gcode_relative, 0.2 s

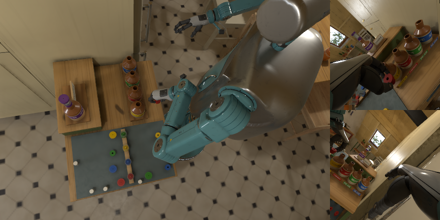R 354 -201 311, 33 34 -88, 62 63 48, 96, tips 15 -12 123, 21 106 124, 4 106 125. L 272 160 201, 0 0 -100, -82 -57 0, 23, tips 15 -27 124, 24 -66 126, 6 -65 125. Base. Camera 165 535 1194, 4 -33 -94, -83 -54 15

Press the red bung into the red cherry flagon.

T2 G91 G1 X45.8 Y-5.6 Z13.5 A0.3 B0.1 C-4.7 S7.1
